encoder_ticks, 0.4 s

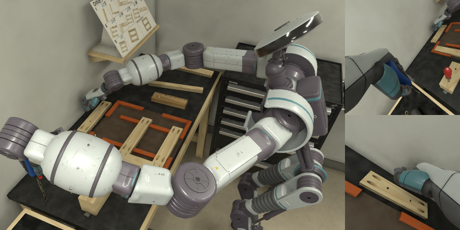R joints 108 10 -90 59 52 -62 59, 968 77 57, 0 0 -100, 100 1 0, 6, tips 65 104 98, 30 130 154, 6 130 155. L joints 140 69 -95 58 110 -80 -38, 755 694 396, -2 2 -100, -88 47 3, 34, tips 28 -31 153, 29 -88 155, 6 -84 154. Torso joints 443. Base. Camera 151 1097 1154, 26 -70 -66, -93 -37 3
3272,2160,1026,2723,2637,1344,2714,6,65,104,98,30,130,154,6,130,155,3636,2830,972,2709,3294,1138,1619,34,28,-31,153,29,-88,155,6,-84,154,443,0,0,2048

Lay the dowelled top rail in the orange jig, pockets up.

3270,2159,1026,2720,2635,1347,2714,60,33,25,153,30,119,155,6,121,155,3637,2830,973,2709,3294,1137,1620,19,27,-66,141,29,-63,148,7,-71,148,444,0,0,2048
